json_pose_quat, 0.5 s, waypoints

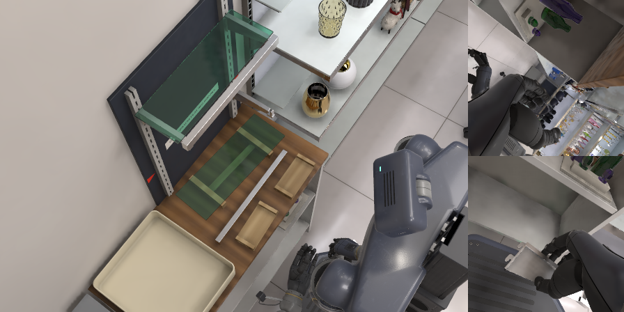R 149 -79 398, 2 15 -99, 99 -13 0, 37, tips 15 28 125, 23 82 128, 3 78 126, -17 74 123, -31 107 101. L 228 61 728, 2 -79 61, -37 56 74, 48, tips 15 -15 124, 21 -79 125, 4 -78 125, -12 -79 122, -28 -81 109. Base. Camera 29 594 2528, 30 -34 -89, -81 -58 -5
{"right": {"position": [0.149, -0.079, 0.398], "rotation": [0.048, -0.751, -0.656, -0.056], "gripper": 0.037, "thumb": [0.015, 0.028, 0.125], "index": [0.023, 0.082, 0.128], "middle": [0.003, 0.078, 0.126], "ring": [-0.017, 0.074, 0.123], "little": [-0.031, 0.107, 0.101]}, "left": {"position": [0.228, 0.061, 0.728], "rotation": [0.881, 0.435, -0.073, 0.172], "gripper": 0.048, "thumb": [0.015, -0.015, 0.124], "index": [0.021, -0.079, 0.125], "middle": [0.004, -0.078, 0.125], "ring": [-0.012, -0.079, 0.122], "little": [-0.028, -0.081, 0.109]}, "base": [0.000, 0.000, 0.000]}

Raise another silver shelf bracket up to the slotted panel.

{"right": {"position": [0.148, -0.079, 0.524], "rotation": [0.048, -0.751, -0.657, -0.056], "gripper": 0.022, "thumb": [0.014, 0.043, 0.121], "index": [0.023, 0.076, 0.128], "middle": [0.003, 0.073, 0.125], "ring": [-0.018, 0.071, 0.122], "little": [-0.030, 0.107, 0.100]}, "left": {"position": [0.228, 0.061, 0.855], "rotation": [0.881, 0.434, -0.073, 0.172], "thumb": [0.015, -0.015, 0.125], "index": [0.022, -0.078, 0.125], "ring": [-0.012, -0.078, 0.122]}}
